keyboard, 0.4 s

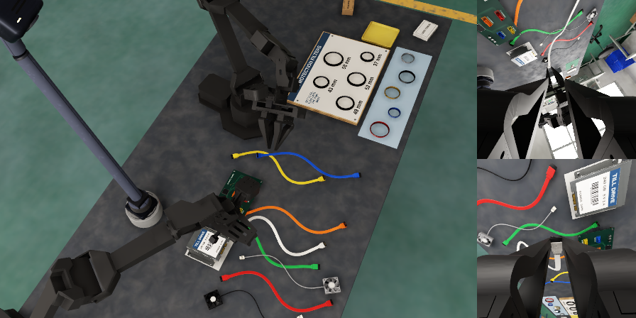R -85 1092 467, 16 98 11, -77 5 64, 13. L 12 969 647, -22 61 -77, 71 -44 -55, 21. Camera 1234, -6 85 53, 100 7 0

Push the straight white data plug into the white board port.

R> d29 r70 w9 i7 q23 l15 x10 L> a39 r33 s35 k5 e18 l28
